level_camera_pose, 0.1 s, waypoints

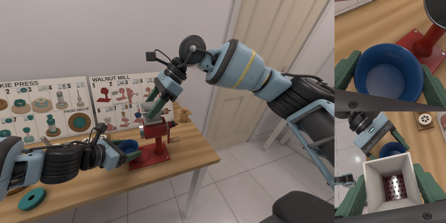R -60 196 314, -61 77 -18, -29 0 96, 65. L -150 370 295, 49 57 66, 80 1 -60, 84. Base. Camera 434, 0 55 83, 100 0 0
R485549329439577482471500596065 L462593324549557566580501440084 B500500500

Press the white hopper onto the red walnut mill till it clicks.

R485551329439577481471500596055 L462592324549557566580501440080 B499500500
